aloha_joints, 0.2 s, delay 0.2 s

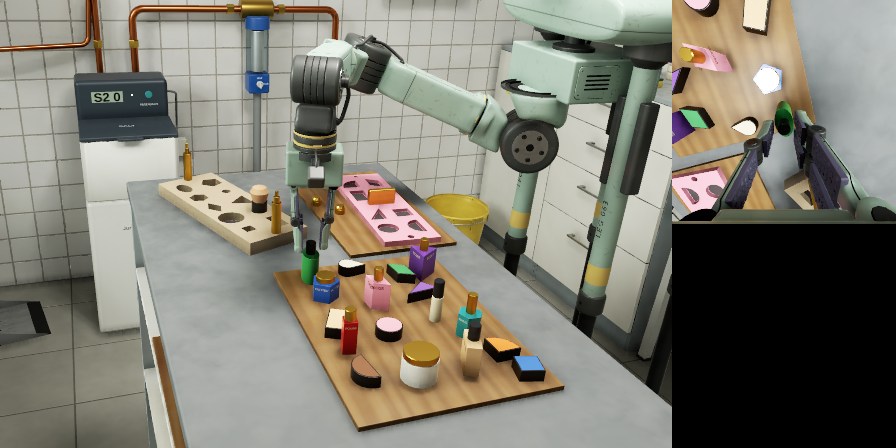R joints 27 111 -85 89 -69 95 -10, 729 183 83, 0 0 -100, 96 -28 0, 26. Torso joints 577. Base. Camera 1038 1103 545, -32 -85 -41, -94 33 5
[0.480, 1.932, -1.486, 1.558, -1.207, 1.653, -0.180, 0.21, 0.577, 0.000, 0.000, 0.000]

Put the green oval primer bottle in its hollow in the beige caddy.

[0.484, 1.920, -1.497, 1.574, -1.219, 1.637, -0.174, 0.21, 0.578, 0.000, 0.000, 0.000]
